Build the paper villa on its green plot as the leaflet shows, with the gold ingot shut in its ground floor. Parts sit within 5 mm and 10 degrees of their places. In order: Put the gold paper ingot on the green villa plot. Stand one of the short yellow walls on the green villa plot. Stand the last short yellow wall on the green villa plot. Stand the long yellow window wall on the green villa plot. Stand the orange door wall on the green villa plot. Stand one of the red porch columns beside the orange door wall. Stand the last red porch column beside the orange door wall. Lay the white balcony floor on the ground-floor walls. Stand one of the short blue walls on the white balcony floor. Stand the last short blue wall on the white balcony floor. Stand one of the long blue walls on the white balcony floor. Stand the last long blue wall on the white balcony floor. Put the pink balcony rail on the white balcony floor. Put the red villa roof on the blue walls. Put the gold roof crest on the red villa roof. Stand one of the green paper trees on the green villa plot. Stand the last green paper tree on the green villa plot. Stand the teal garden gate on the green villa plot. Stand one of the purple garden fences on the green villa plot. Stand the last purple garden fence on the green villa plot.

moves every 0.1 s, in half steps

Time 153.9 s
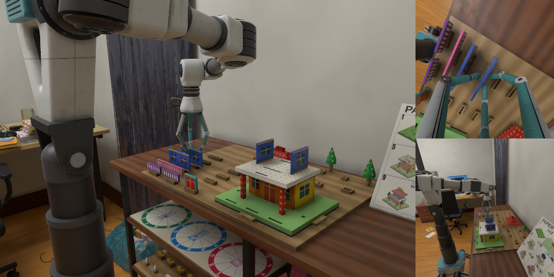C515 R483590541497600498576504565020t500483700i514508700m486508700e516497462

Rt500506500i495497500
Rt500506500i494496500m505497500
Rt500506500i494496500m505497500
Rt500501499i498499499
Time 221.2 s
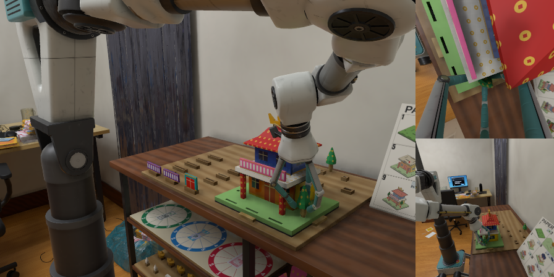C515 R554592433519595527598484489028t500480699i517510699m482510699e536484334

hold
R496506500
R496512500t500504499i495498499m506496498
Rt500501500i498499500m502499500
Rt500499500i501500500m499500500
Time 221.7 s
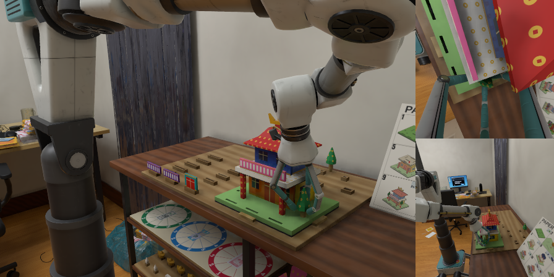C515 R554593433519595527598483489028t500480699i517510700m482511700e536485335

R498500502t500499500i501500500m499501500
Rt500498500i502501500m498501500
Rt500497500i502501500m498501500
Rt500494500i505503500m495502500
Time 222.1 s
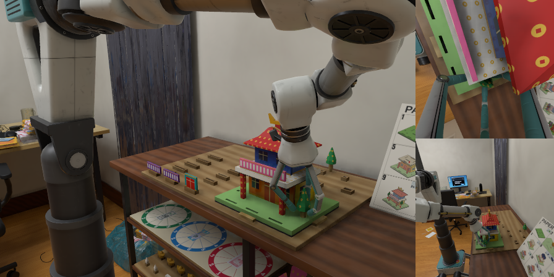C515 R554594433519595527598484489033t500477699i519511700m479512700e537485335

Ri505503500m496502500
hold
Rt500499500
hold
hold
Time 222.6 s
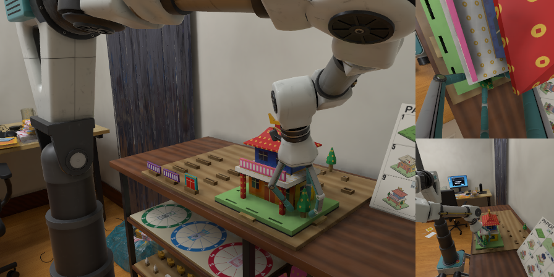C515 R554594433519595527598484489043t500472699i524514700m475514700e537485335

R498482490
R503464478t500497500i502501500m498501500
R507434458m498502500
R509412444
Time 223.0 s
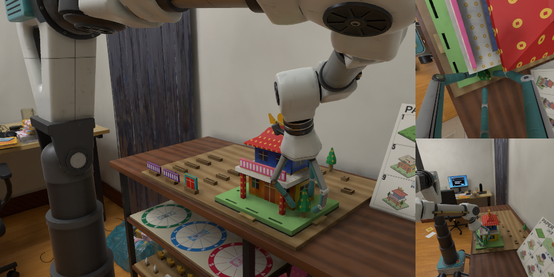C515 R555587429519595527598483489048t500469699i526515700m474515700e534483331

R514392432
R514384426
R516378424
R516378426
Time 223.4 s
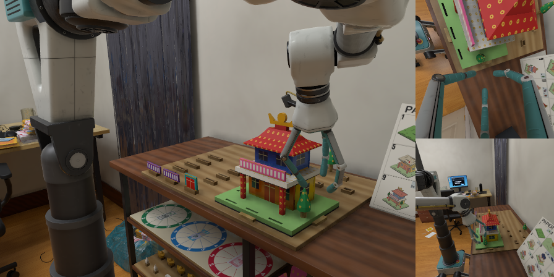C515 R558569417519594527598483489048t500469699i526515700m473516700e521478317

R522376437498500500500
R527378459498500498500
R534396513496500496500
R540422567494500494500
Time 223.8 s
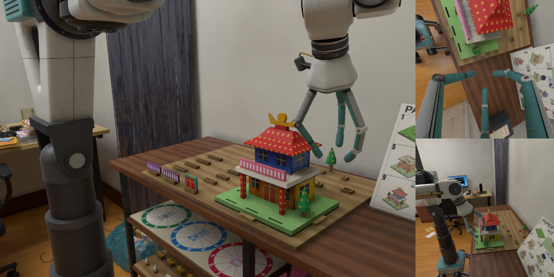C515 R563550412520594526598482489048t500469699i526515700m473516700e514476310

R543450611492500494500
R545468633492500494500
R542476639494500492500
R540476639494498492500
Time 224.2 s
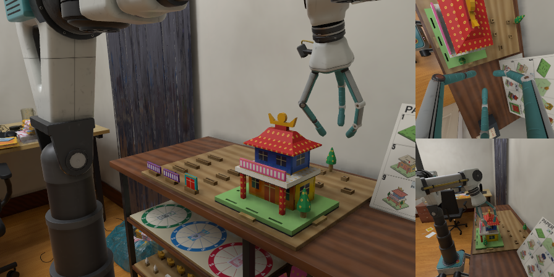C515 R571545432523595522597478490048t500469699i526515700m473516700e532477328

R540476637494498492500
R540476637494500492500
R540478637494500490500
R540478637494500490500
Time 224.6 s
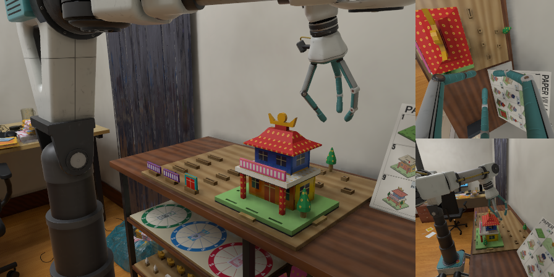C515 R579541455527594518596474492048t500469699i526515700m473516700e546477351

R540476637494500490500
R540476637494500492500
R540476637494498492500
R540476635494498492500
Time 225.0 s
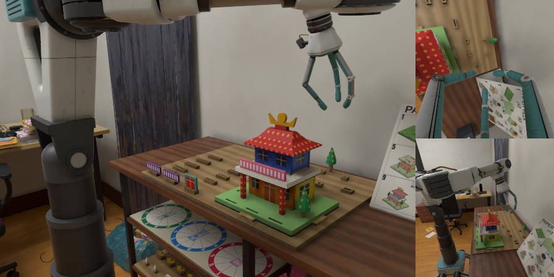C515 R587538478531594515595470493048t500469699i526515700m473516700e552476376

R540478635494498490500
R538478635494500490500
R540480637494500490500
R539484633494500492500
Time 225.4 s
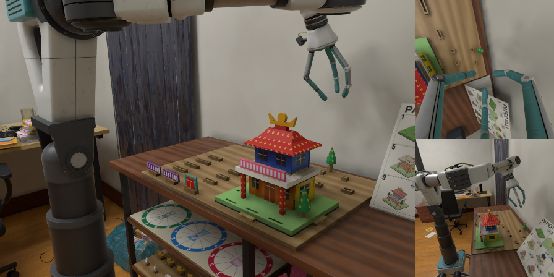C515 R594534500535593511594466495048t500469699i526515700m473516700e552474401

R533504617496498492500e469468633
R526526593496498492500
R518548561
R511564534
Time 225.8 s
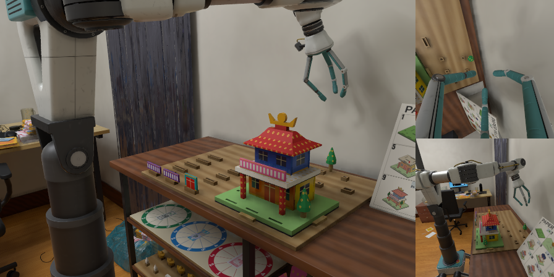C515 R599539515537592509593463497048t500469699i526515700m473516700e547470421

R506578514
R500582504
R496582500
R496580500
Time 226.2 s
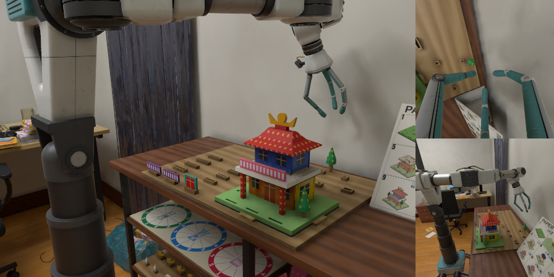C515 R600553516538592509593462497048t500469699i526515700m473516700e546477424

R496580500
R496580500
R496582500
R496578500
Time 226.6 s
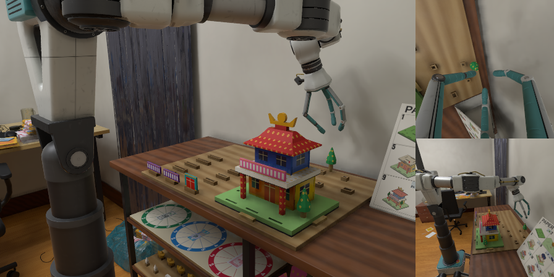C515 R600567516538592509593462497048t500469699i526515700m473516700e545484425

R496568500
R496552500
R496534500
R496518500
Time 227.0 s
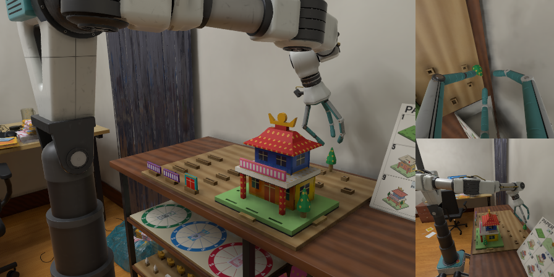C515 R600576516538592510592462497048t500469699i526515700m473516700e544489426

R496508500
hold
hold
R496498500
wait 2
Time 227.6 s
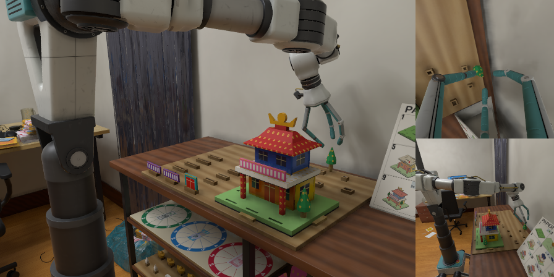C515 R600577516538592510592462497048t500469699i526515700m473516700e544489426

R498516500
R498536500
R496562500
R496574502
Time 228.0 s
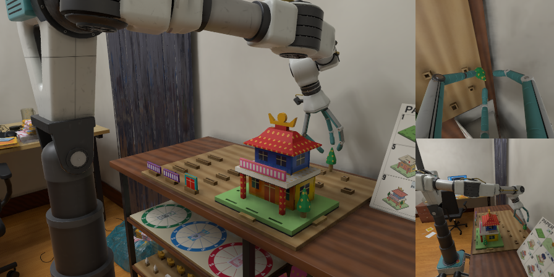C515 R600584516538592510593462497048t500469699i526515700m473516700e543492428

R496572500
R498556500
R496534500
hold
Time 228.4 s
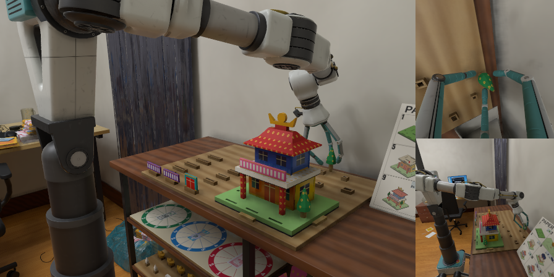C515 R600593516538592509593462497048t500469699i526515700m473516700e541498430

hold
Rt500503500i497498500m503498500
Rt500505500i495497500m505497500
Rt500505500i495497500
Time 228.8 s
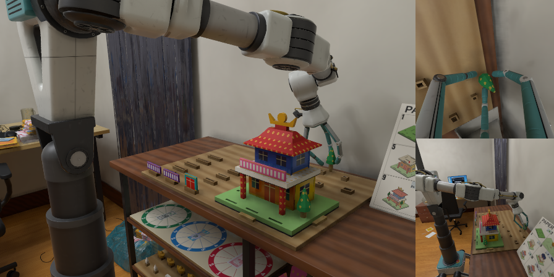C515 R600593516538592510592462497041t500473699i523513700m477514700e541498430

Rt500505500i495497500m505497500
Rt500505500i495497500m505497500
Rt500505500i495497500m505497500
Rt500505500i498499499m501499499
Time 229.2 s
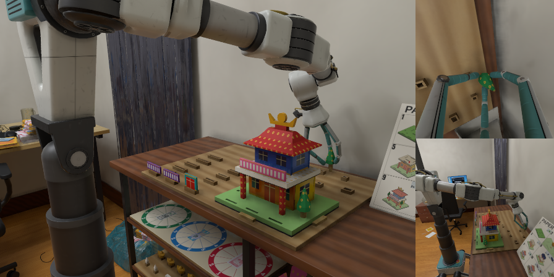C515 R600593516538592510592462497031t500478700i519510700m481511700e541498430

Rt500501500i499500499
Rt500504499i492496498m507496498
Rt500505498i490494497m510494497
hold
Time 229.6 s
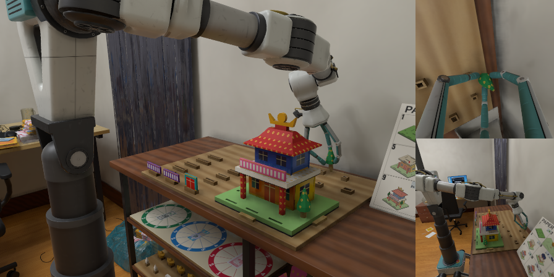C515 R600593516538592510592462497028t500480699i518509700m481511699e541498430

Ri492496498m509496498
Ri492497498m508496498
hold
hold
R496482498
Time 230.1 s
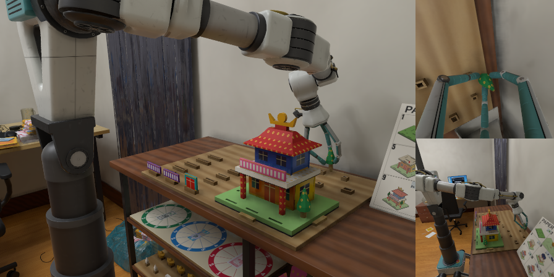C515 R600593516538592510592462497028t500480699i517509700m482511699e541498430

R494466498
R480448493500506500500
R458442489500512502500
R422446486500518502500
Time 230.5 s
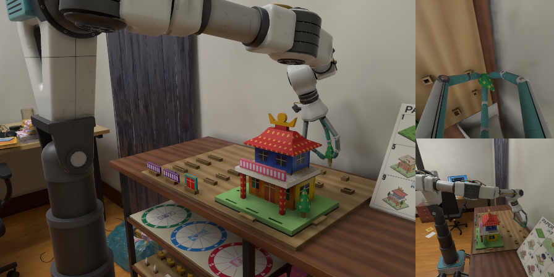C515 R598587516538592509592462494028t500480699i517509700m482511699e543494427

R392458483500522504500
R370470483500526504500
R364474482500528504500
R362476482498528504500
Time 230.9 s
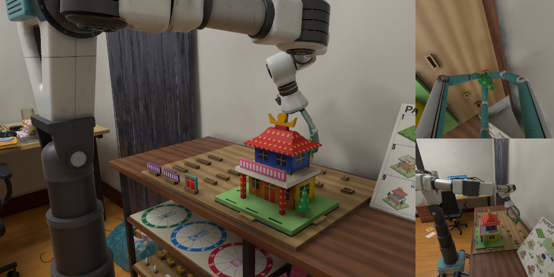C515 R579581513537593504591464481028t500480699i517509700m482511699e545490424

R362474482498528504500
R362476482498528502500i492498498m508495498
R362476482498528502500
R364476482498528502500
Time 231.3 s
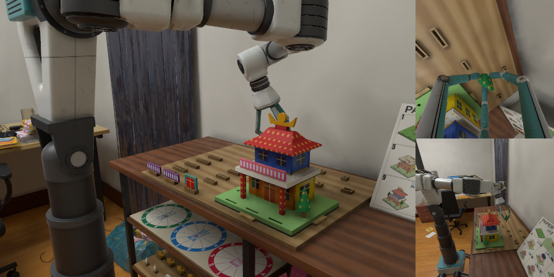C515 R556578509536593498588465467027t500480699i517509700m482510700e545488426

R364474484498528502500
R364476484498528502500
R364476484498528500500
R364476482498528500500
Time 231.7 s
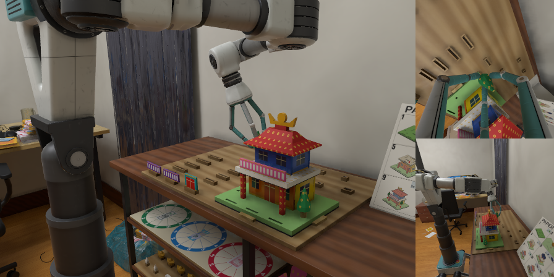C515 R534574506535593492582465454027t500480699i517510700m481510700e542488432

R364476482498528498500
R362476482498528498500
R368478481498526498500e464488559
R387488473498526498500e471478549
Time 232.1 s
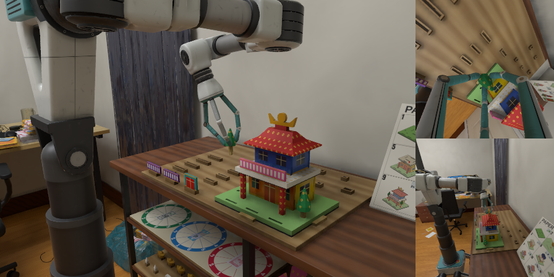C515 R512571503534593486573464442027t500480699i517510700m481510700e536488441

R413500464498524498500e479464537
R453516455498520500500e494482512
R487526450498516500500
R515532450500512500500m509497498
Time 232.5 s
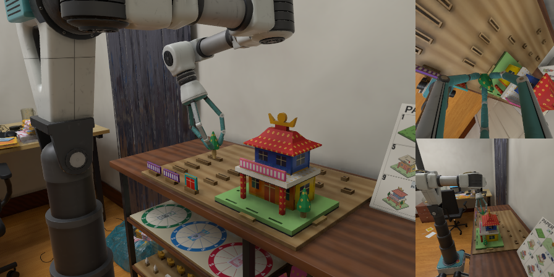C515 R502572496533592481565463434027t500480699i517510700m481510700e534484445

R527534453500508500500
R533536455500506500500
R535534455498506500500
R535534457
